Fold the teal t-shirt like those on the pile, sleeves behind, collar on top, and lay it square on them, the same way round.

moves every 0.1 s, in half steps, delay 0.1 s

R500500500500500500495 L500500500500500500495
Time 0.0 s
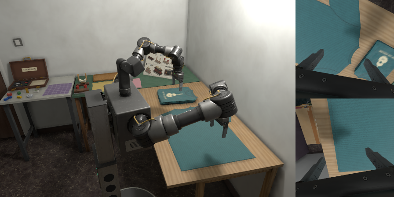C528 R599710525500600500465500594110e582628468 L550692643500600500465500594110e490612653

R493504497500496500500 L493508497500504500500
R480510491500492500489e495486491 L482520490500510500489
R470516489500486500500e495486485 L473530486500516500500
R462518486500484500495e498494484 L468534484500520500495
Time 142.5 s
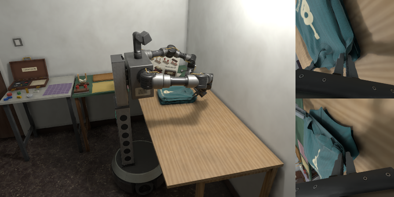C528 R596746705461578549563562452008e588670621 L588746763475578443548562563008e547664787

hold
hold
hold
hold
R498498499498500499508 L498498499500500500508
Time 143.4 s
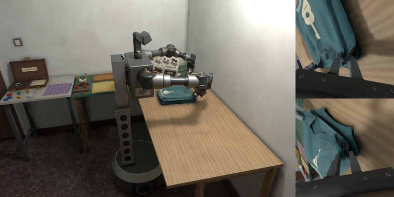C528 R595745705461578548563561452030e588670621 L587745763475578443548561563029e546663789

R494494504 L496494494
hold
hold
R502500496 L500500504
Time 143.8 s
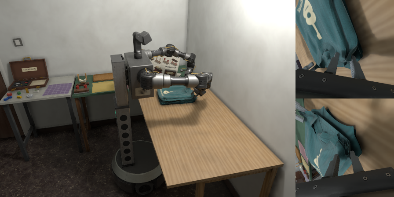C528 R594744706461578549563561452030e588669621 L587745762475578443548561563030e545662790

R506500492 L503500508
R510500487 L505500513
R511500483 L507498518
R513498479 L508498523
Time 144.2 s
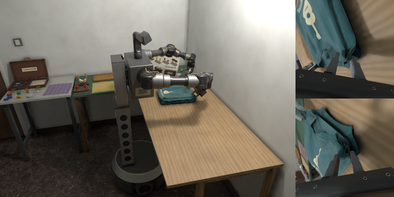C528 R596744704461578549563561452030e589669619 L588745765475578443547561563030e546662788

R516496478 L510496524
R516494477 L511494526
R515490476 L510490528
R515486476500498496500 L506486526500504496500
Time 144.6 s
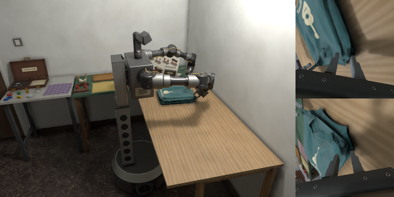C528 R599743699461578549563561452030e589668616 L590743770475578443547561563030e548662784

R511482479500494494500 L503482523501506492500
R505470483500492489500 L499470517502506490500
R497458486500492489500 L494460515503506488500
R495446487501492487500 L491446511504508486500
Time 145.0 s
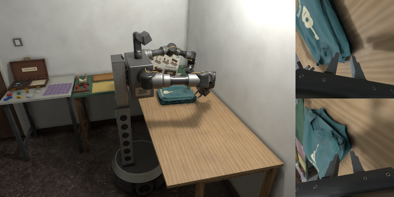C528 R601738696464580547569557455030e589662612 L590738774478580445554557562030e546657788

R488440488500492485500 L488438508504510486500
R482436490501490483500 L483434504504510486500
R476434494501488483500 L476436501504510484500
R467434495500488485500 L468436499503512482500
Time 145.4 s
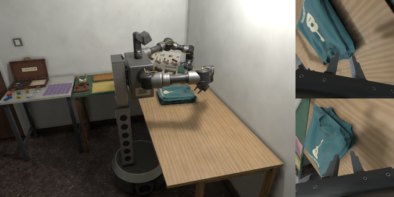C528 R597725693470584546577549460030e589653607 L587725775483584449564549559030e537646798

R462432497501488483500e491442481 L462432497503512482500
R458434497501488483500 L459432494503512482500e431452551
R458436496501488481500 L458434491503512482500
R464440493500488480500 L464438492503512482500
